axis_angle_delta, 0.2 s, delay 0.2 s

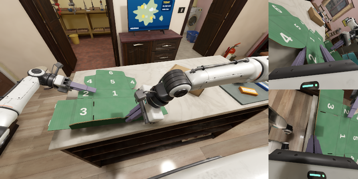R 355 -47 950, 17 51 -84, 98 -3 18, 3. L 562 109 952, -21 -89 -41, -58 -23 78, 60. Base. Head -14 46. Camera 148 -20 1347, 68 -17 -72, -25 -97 0

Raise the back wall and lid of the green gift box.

right position: 0.0 0.0 0.0; rotation: 0.98 0.19 0.06 0.5; gripper: 0.0
left position: -0.2 -1.8 -0.2; rotation: 0.03 -0.96 -0.29 10.0
base: 0.0 0.0 0.0
head: 0.2 0.0
